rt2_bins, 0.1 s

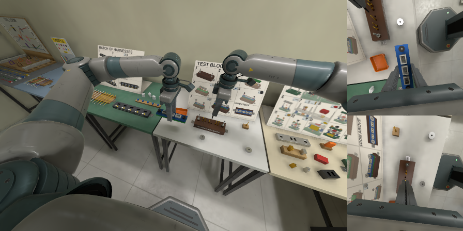R 602 -27 895, 0 1 -100, -100 1 0, 1. L 513 181 888, 0 0 -100, -100 1 0, 40. Camera 131 29 1323, 65 24 -73, 35 -94 0

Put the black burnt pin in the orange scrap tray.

0 132 143 129 144 128 128 255 128 128 128 128 128 128 198
